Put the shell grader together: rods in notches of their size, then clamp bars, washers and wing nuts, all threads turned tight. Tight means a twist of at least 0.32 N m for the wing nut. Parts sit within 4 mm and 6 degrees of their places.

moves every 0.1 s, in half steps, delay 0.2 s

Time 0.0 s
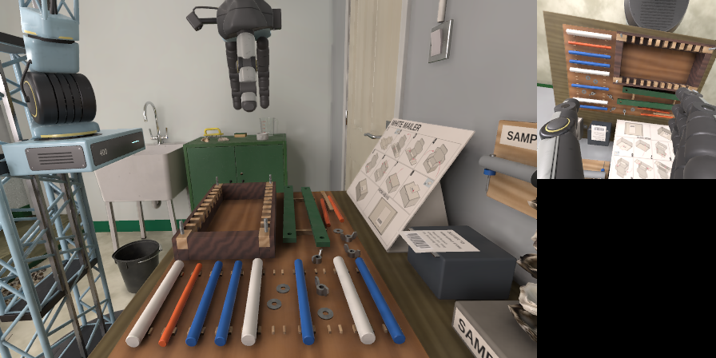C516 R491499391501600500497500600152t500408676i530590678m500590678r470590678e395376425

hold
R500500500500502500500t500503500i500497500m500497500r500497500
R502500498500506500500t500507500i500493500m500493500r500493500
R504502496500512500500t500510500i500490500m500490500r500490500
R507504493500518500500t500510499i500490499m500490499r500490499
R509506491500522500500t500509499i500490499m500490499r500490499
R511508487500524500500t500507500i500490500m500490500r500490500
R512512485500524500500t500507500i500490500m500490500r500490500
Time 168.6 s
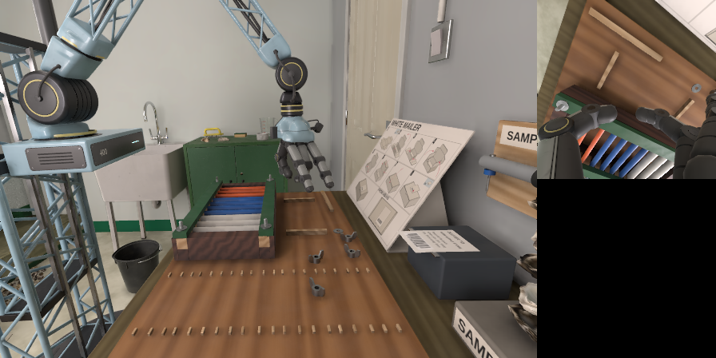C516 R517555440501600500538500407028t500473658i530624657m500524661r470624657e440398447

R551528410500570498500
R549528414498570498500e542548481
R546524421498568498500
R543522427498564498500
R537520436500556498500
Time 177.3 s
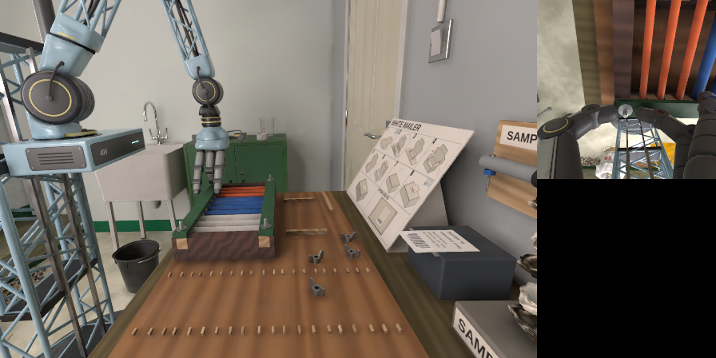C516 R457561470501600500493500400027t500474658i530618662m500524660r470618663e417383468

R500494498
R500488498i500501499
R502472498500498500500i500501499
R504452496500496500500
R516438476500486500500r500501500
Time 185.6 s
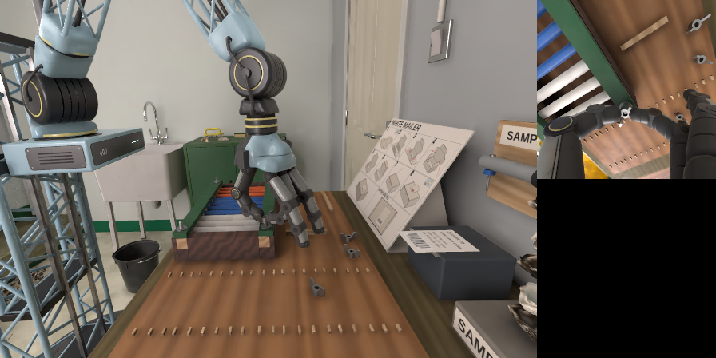C516 R496558381501600499581499441011t500480658i530600674m500514660r470600674e431399411

hold
Rt500499500
Rt500498500m500501500
Rt500496500m500503500
Rt500494500i500508496m500508500r500508496
Rt500496500i500515491r500515491
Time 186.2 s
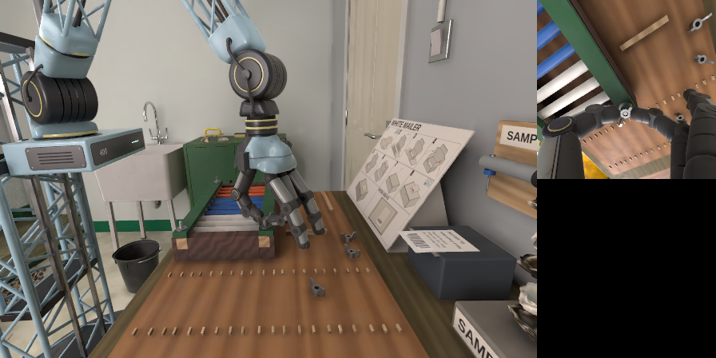C516 R496559381501600499581499441014t500478658i530600674m500516660r470600674e431399411

Rt500499500i500516490r500516490
Ri500514489r500514489
Ri500510492r500510492
Ri500507494r500507494
R500496500r500505496
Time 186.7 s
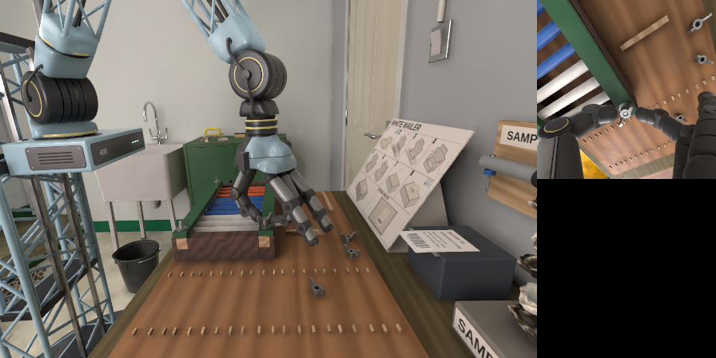C516 R496559381501600499581499441026t500474658i530617664m500524660r470617664e431399411

R500492500i500502498
R500478500500498500500i500502499
R500462498
R505456489500488500500e473484493
R514464476500474500500t500499500e478496478
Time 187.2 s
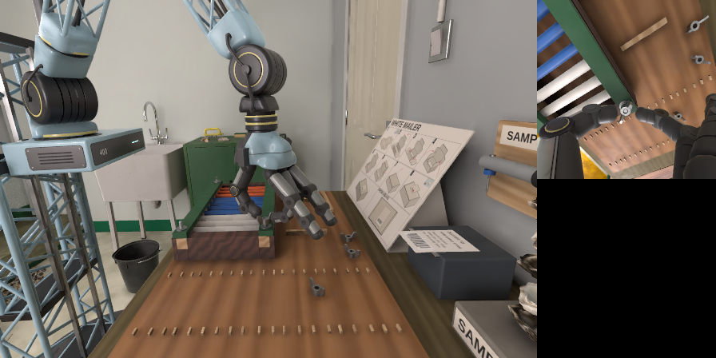C516 R496556381501600499581499442026t500475658i530625657m500524660r470625657e430398411

R527492455500456500500m500501500e498518458
R543518433500444500500
R552540418502440500500t500499500
R557550409502438500500
R553552412500440500500
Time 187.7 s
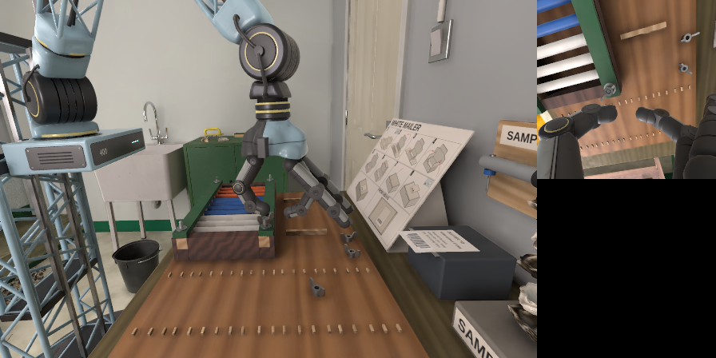C516 R503553370501600499596499472027t500474658i530625657m500525660r470625657e428400404

R550550418498444498500
R540540437498458498500
R526526457500474498500
R514512480500488498500
R503504494498496498500
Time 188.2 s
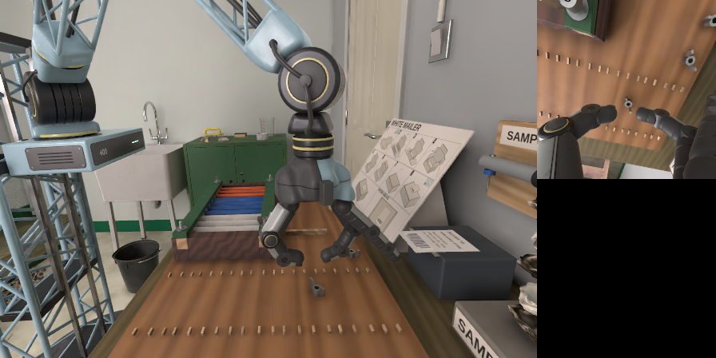C516 R515564352500600500599500515028t500473658i530625657m500525660r470625657e435419385

hold
hold
R500514500
R500530500
R500546502
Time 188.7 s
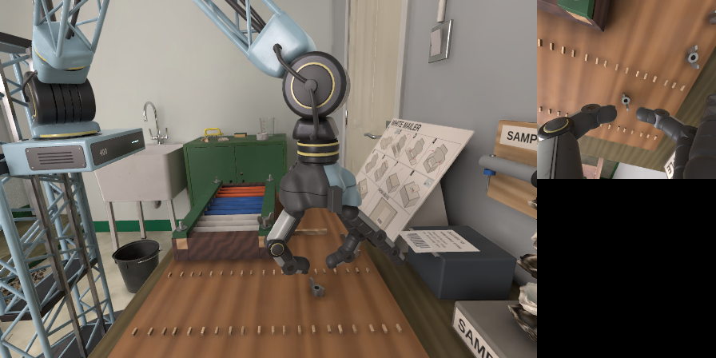C516 R517566349501600499598500521028t500473658i530625657m500525660r470625657e436422383

R500550502
R500540500
R500526500
hold
hold
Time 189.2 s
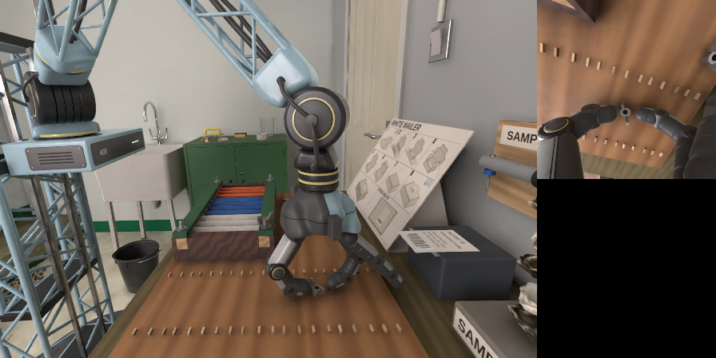C516 R517576349500600499598500521028t500473658i530625657m500525660r470625657e439427381

Rt500502500m500498500
Rt500505500m500495500
R500500500t500505500m500495500
Rt500504500m500495500
Rt500503500m500495500
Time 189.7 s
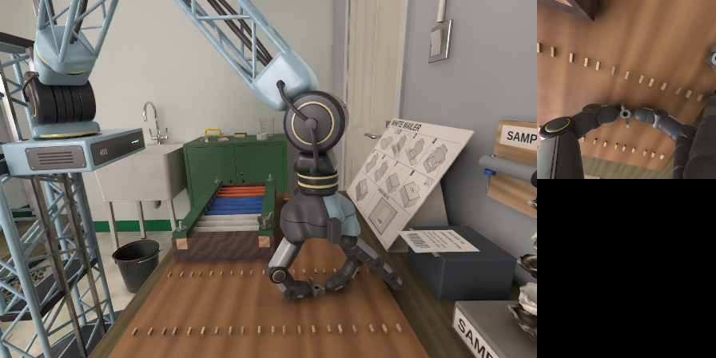C516 R517577349501600499598500521022t500476658i530625657m500522660r470625657e439428381

Rt500503500m500495500
Rt500503500m500495500
Rt500504500m500495500
Rt500500499i500499501m500498499r500499501
Rt500501498i500495504m500496497r500494505
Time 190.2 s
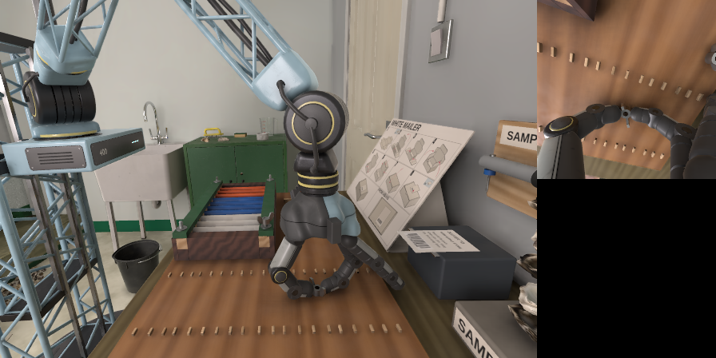C516 R517577349501600499598500521012t500480658i530625657m500516661r470625657e439428381

Ri500493506r500493506
Rt500504498i500493506m500495497r500493506
Ri500492506m500495499r500492506
Ri500492506r500492506
Rt500503499i500492506r500492506
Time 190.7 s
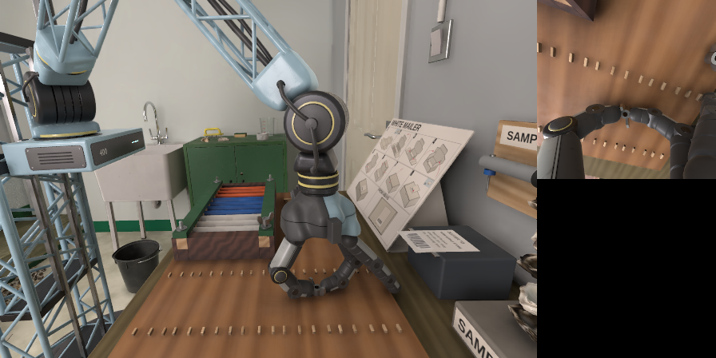C516 R517577349501600499598499521011t500480657i530620661m500514659r470618662e439428381

Ri500492506m500495497r500492506
R496496498
R494488501
R485470506500498502500i500492506r500495503
R471452515
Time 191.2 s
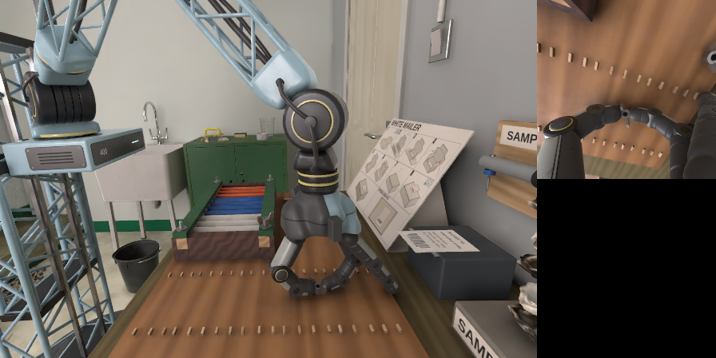C516 R517576349502600499598499521011t500480658i530616664m500514660r470613667e439428381

R451434527500498502500i500494504r500498501
R430426540500498502500i500498501r500495503
R415426549
R407432552500498502500i500498501r500496502
R403438553500498502500e424420538
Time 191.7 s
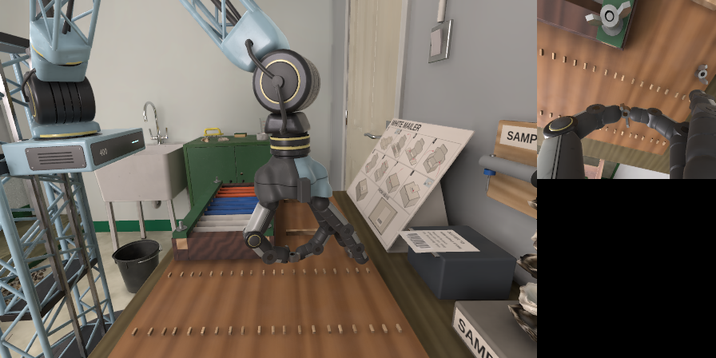C516 R505562355501600499598499522011t500480658i530608670m500514660r470606671e430414386

R401444555502498502500i500496502r500497501
R397450555502498502500r500497502
R395458557i500497502
R394470560500498502500i500497502r500498501
R394484560
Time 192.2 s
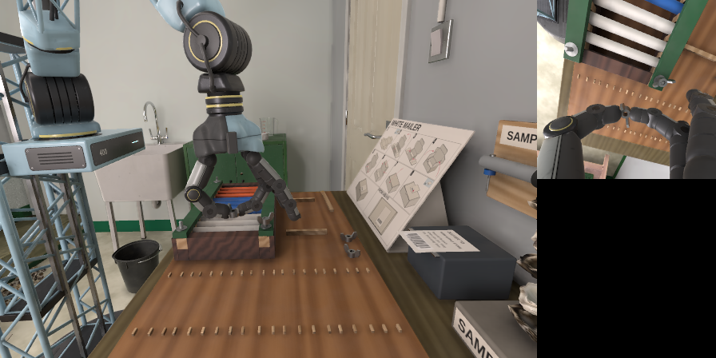C516 R480548369501600499597499524011t500480658i530604672m500514660r470601673e411393397

R401506555502498502500i500499500
R417522547502498502500
R443528532
R466522518i500499500
R485512508
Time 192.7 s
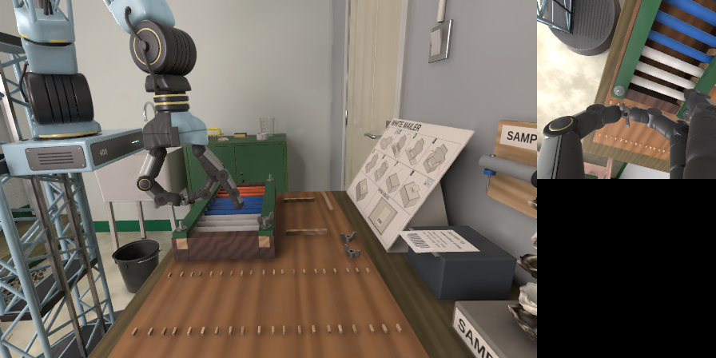C516 R455548382501600499597499525011t500480658i530601673m500514660r470600674e397382407

R496504502
hold
hold
R500510498
R500522498
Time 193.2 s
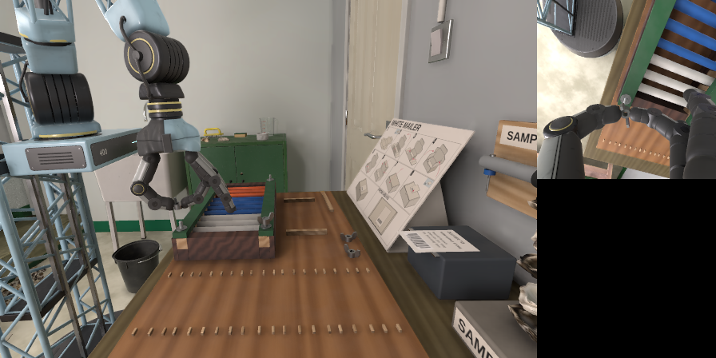C516 R452550383501600499597499525011t500480658i530600674m500514660r470600674e397382408

R502530498
R500530500
R500526500500498500500
R500520502
R500514500
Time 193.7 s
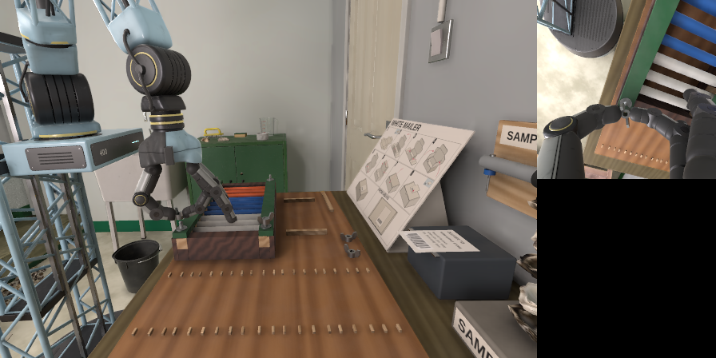C516 R453556383501600499597500525011t500480658i530600673m500514660r470600674e401385405

R500508500
hold
hold
hold
R500502500t500502499m500498499
R500504500t500501500m500499500
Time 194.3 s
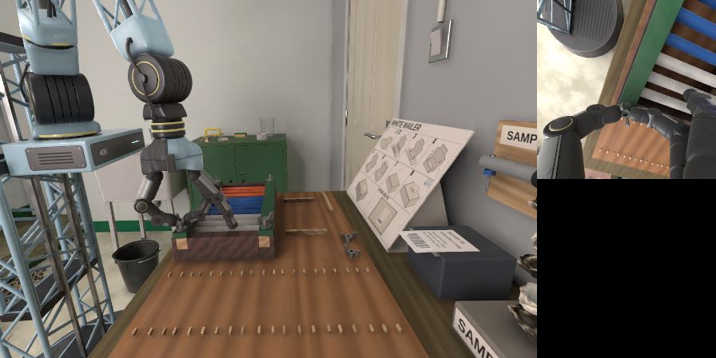C516 R453558383501600499597500526011t500480658i530600673m500514660r470600674e404387403

R500504500t500499500m500501500
hold
Rt500498500
Rt500498500m500501500
Rt500494500i500502499m500505500r500502499
Ri500513493m500508500r500513492
Rt500497500i500518489m500506500r500516490
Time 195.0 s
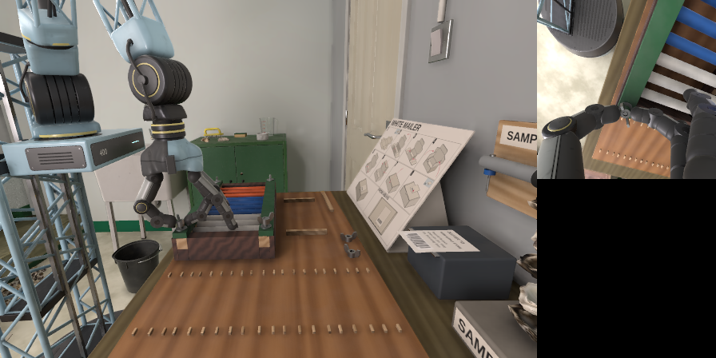C516 R453559383501600499597500526014t500478658i530600673m500516660r470600674e404387403

Ri500516489r500518488
Ri500512491r500512491
Ri500508494r500509493
Ri500505496
R500494500
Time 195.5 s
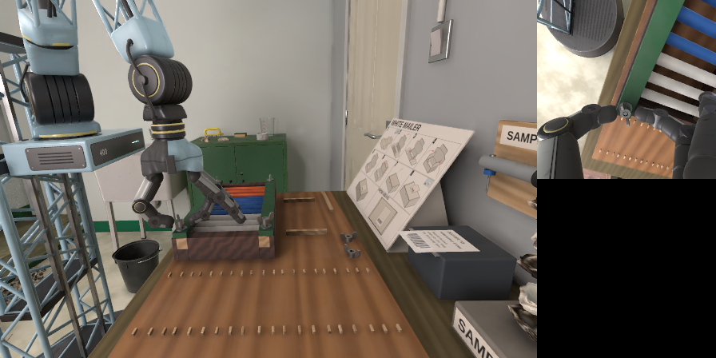C516 R453559383501600499597500526026t500474658i530619661m500523660r470619662e404387403

R500488500r500501499
R502470500500498500500i500501499
R506454499500494500500
R524448501500480500500
R549452505500462500500m500501500r500502498
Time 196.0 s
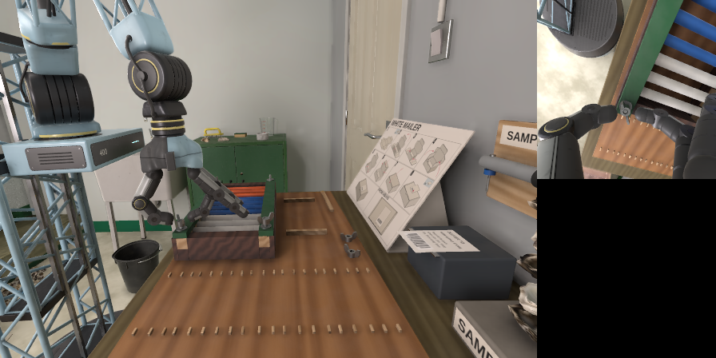C516 R453558383500600499596500526026t500474658i530624658m500523660r470624658e402386404

R579470508500446500500t500499500i500502498m500502500
R606486509500436500500
R626502511500434500500
R636512512500438500500e565554451
R636520514500444500500
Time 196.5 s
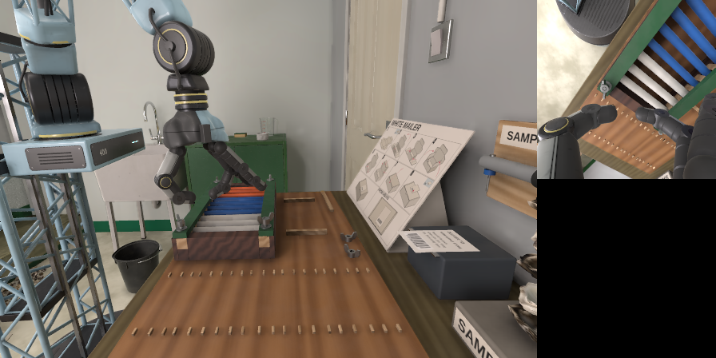C516 R464547384501600499584500554027t500474658i530623659m500524660r470623659e401385404

R634526512500446498500
R634530512500448498500r500503497
R634534512500448498500
R632538512500446498500
R630542512500442498500
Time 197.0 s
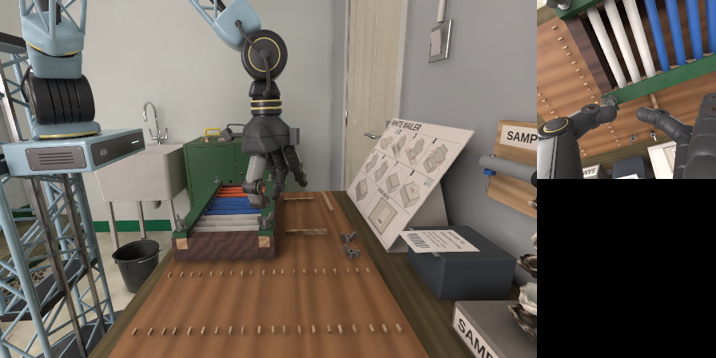C516 R502552388500600499541501591028t500473658i530623659m500525660r470623659e421401393

R622544511500444498500
R612544510500450498500
R583538507500464496500
R555526506500480496500
R526514501500492496500
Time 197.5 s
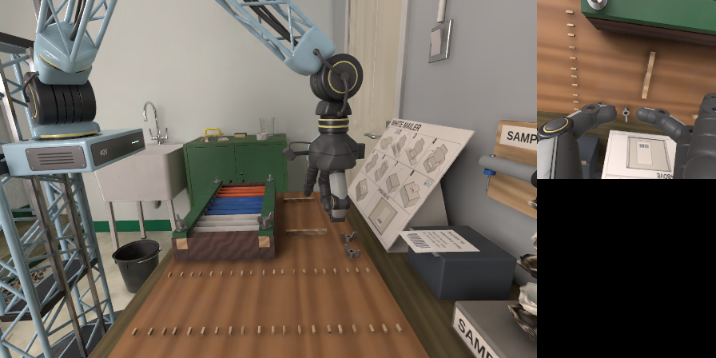C516 R534562392499600500493500600029t500473658i530623659m500525660r470622659e442425387

R510504501
hold
hold
hold
hold
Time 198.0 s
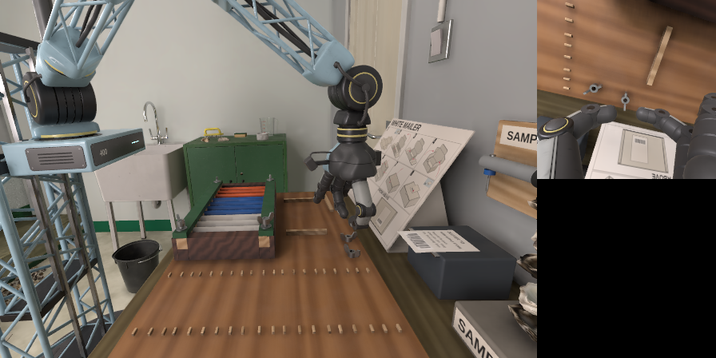C516 R542566393500600500484500599029t500473658i530623659m500525660r470622659e446432387

R500514500e503512494
R500530500e509520493
R500548500e515528494
R500550498e518528496
R500540500e514524497
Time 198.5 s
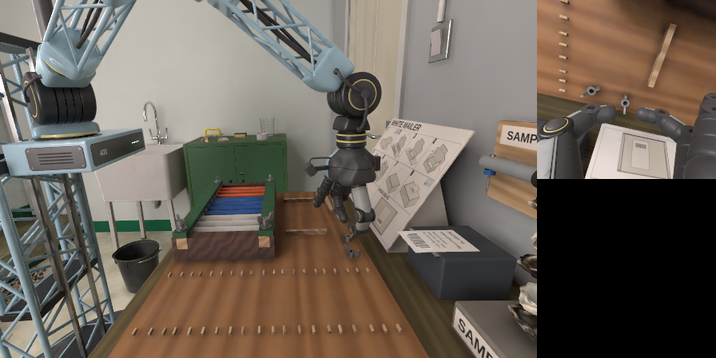C516 R542570393501600500484500599029t500473658i530623659m500525660r470622659e447433386

R500524498498500500500e508516497
R500510500e502506500
Re500502500
hold
Rt500502500i500502498m500498500r500502498
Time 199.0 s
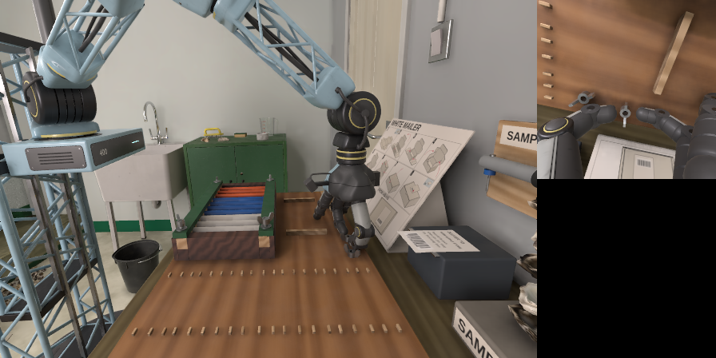C516 R542577393501600499484501599028t500473658i530623659m500525660r470622659e450438386

Rt500505500m500495500
hold
Rt500504500m500495500
Rt500503500m500495500
Rt500503500m500495500
Rt500503500m500495500
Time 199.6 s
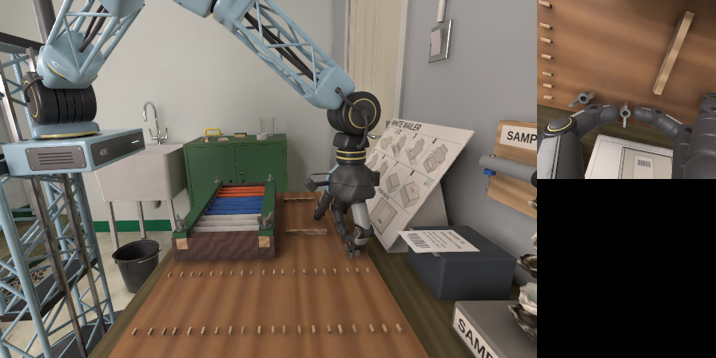C516 R542577393501600499484501599018t500478658i530622660m500519660r470622660e450439386

Rt500501500m500499500
Rt500500499i500502498m500498499r500502498
Rt500502498i500498502m500496497r500498501
Ri500495504r500495504
Rt500503499i500493505m500495498r500494505
Ri500493505r500494505
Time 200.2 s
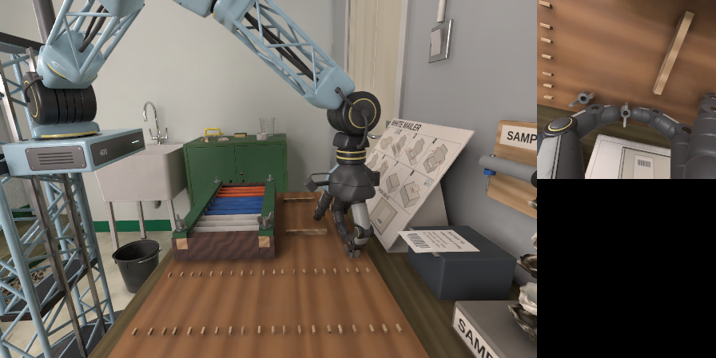C516 R542577393501600499484501599013t500479658i530621660m500516660r470620661e450438386

Ri500495504r500495504
Rr500495503
R500504498i500497502r500496503
R500498498
R498488502i500496503r500494504
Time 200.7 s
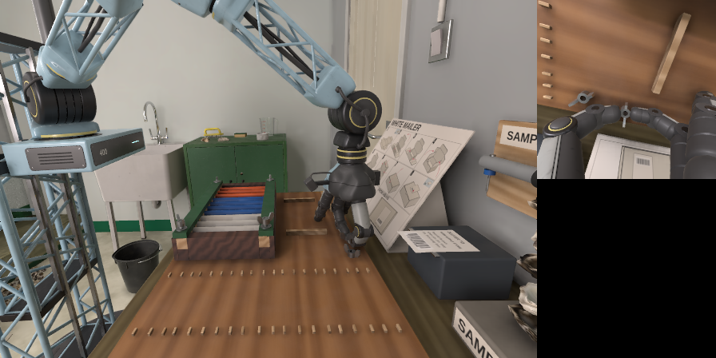C516 R542577393500600501484499599012t500479658i530615665m500515659r470615665e449439385

R492468517i500494504r500496503
R482448538
R467434568i500498501r500498501
R451436590500498500500i500497501r500499500
R443440607i500497502
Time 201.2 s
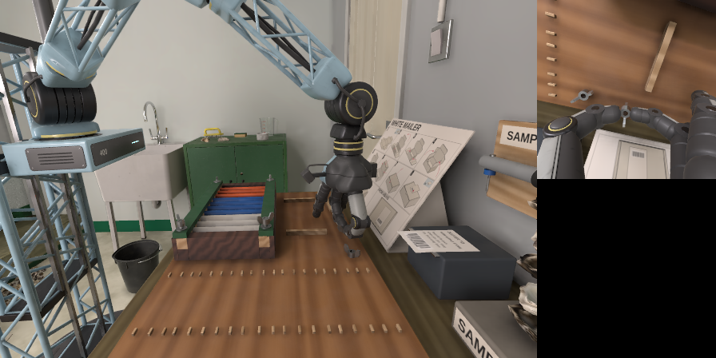C516 R540571396501600500484501599012t500479658i530609669m500515659r470611668e447433387

R441446611i500495503r500497502
R440452615i500495503r500494504
R438456617i500498501
R436460619i500498501r500498501
R436466619
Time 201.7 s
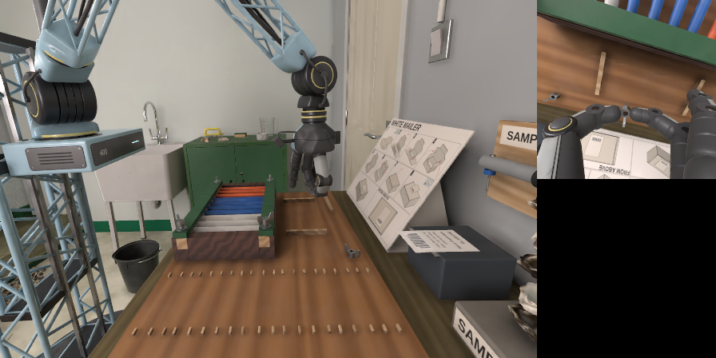C516 R526557422501600499483501599012t500479658i530604672m500515659r470607670e440413400

R438474621r500499500e482458554
R438480619
R442492613i500498500r500497501
R447502602r500497501
R460508575
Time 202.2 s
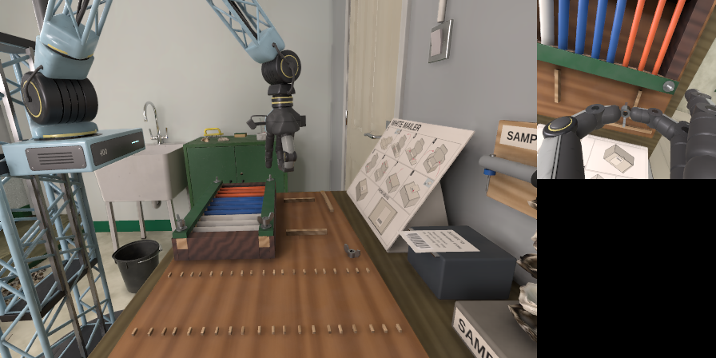C516 R509549452501600499483501599012t500479658i530602673m500515659r470603672e434399416

R475510545
R488506519
hold
hold
hold
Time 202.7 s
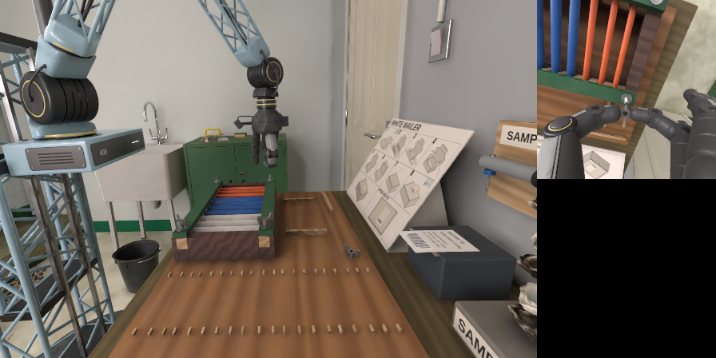C516 R500550469501600499483501599012t500479658i530600673m500515659r470600673e434396426

R502510500500498500500
R502520500
R502528500
R500530500
R500526500
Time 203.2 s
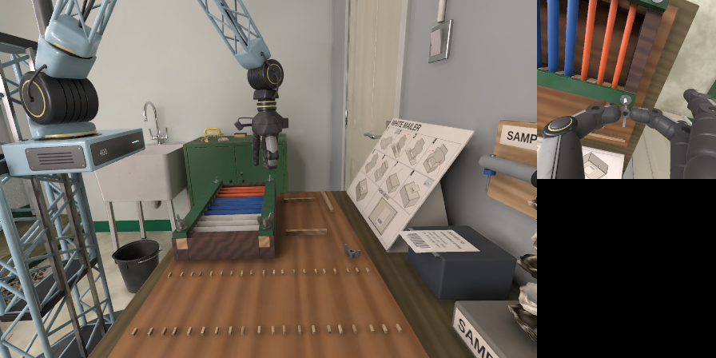C516 R500551469501600500483500598012t500479658i530600673m500515659r470600673e435398425

R500520500
R500512500
R498508500
R500504500
hold
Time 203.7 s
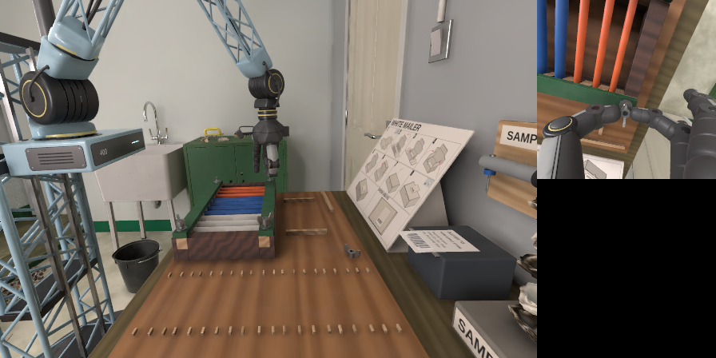C516 R500558469501600500483500598012t500479658i530600673m500515659r470600673e439400426

hold
hold
R500502500t500502499m500498499
R500504500t500501500m500499500
Rt500499500m500501500
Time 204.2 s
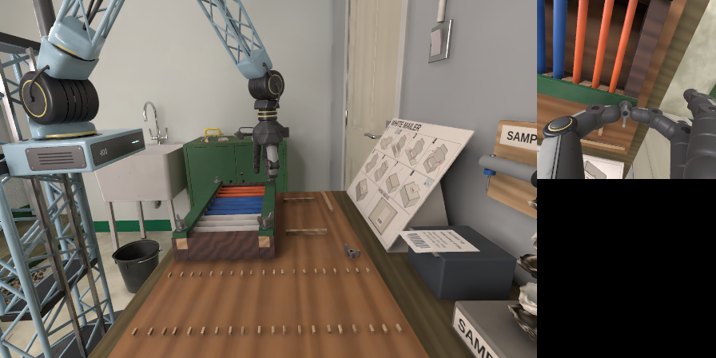C516 R500558469501600500482500598012t500479658i530600673m500515659r470600673e439401426

hold
Rt500498500m500501500
Rm500501500
Rt500494500i500502499m500505500r500502499
Ri500512493m500507500r500512493
Rt500496500i500514491r500515491
Rt500499500i500514491r500515490
